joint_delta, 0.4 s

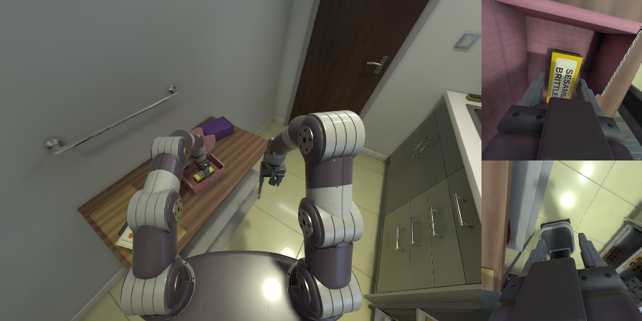R joints -9 36 -10 118 0 36 9, 441 -129 140, 1 0 -100, -1 -100 0, 64. L joints 2 52 18 63 0 48 -49, 570 203 44, -1 0 -100, -74 -68 1, 64. Torso joints 682. Base. Head 0 48. Camera 22 0 756, 67 0 -75, 0 -100 0

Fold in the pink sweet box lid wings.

R500499500501500499500500 L489387503575500533533500 B500500500
